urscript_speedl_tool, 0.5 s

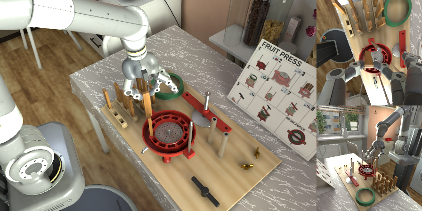R -74 641 606, 6 100 3, 93 -7 35, 20, tips 0 -24 175, 30 98 175, 0 19 177, -30 99 174. Camera 899, -4 76 65, 100 5 0

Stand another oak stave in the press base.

speedl(in_tool([-0.004, 0.059, 0.071, 0.00, 0.03, -0.51]), a=5)
rq_move(247)
set_thumb([0.000, 0.000, 0.000])
set_index([0.000, -0.002, 0.001])
set_middle([0.000, 0.000, 0.000])
set_ring([0.000, -0.003, 0.001])
